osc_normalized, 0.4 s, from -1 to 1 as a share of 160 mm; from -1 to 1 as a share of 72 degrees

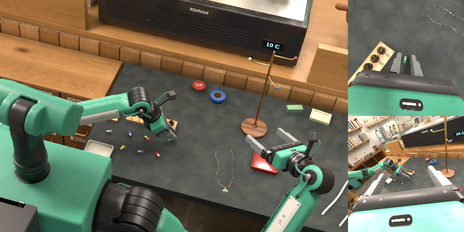R 472 -510 317, 66 73 -16, 69 -68 -23, 110. L 643 -207 41, 27 -51 -82, -89 -46 0, 23. Camera -686 -450 1524, 68 12 -72, 26 -96 8

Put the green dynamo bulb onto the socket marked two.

[0.000, 0.001, 0.000, 0.000, 0.000, 0.000, -1.00, -0.001, 0.009, -0.029, 0.001, 0.001, -0.014, 0.58]
